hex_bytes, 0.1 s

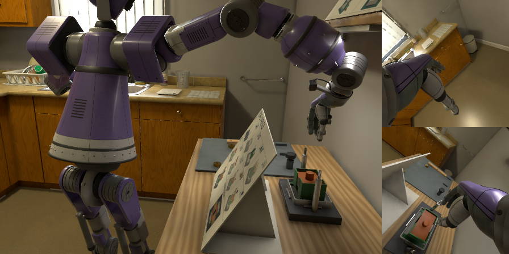R 371 267 839, 0 100 2, 7 -2 100, 35, tips 15 22 124, 24 72 125, 6 71 125, -10 40 66. L -325 235 1550, 0 100 0, -37 0 -93, 96, tips 15 12 123, 21 -106 124, 4 -106 125, -13 -107 122. Base. Camera 1356, 0 29 96, 100 -2 0

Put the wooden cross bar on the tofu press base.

7938AD86078B78A81AA19800800800800800800800800800800800800800800800800800800000800800800800800800800800800800800800800800800
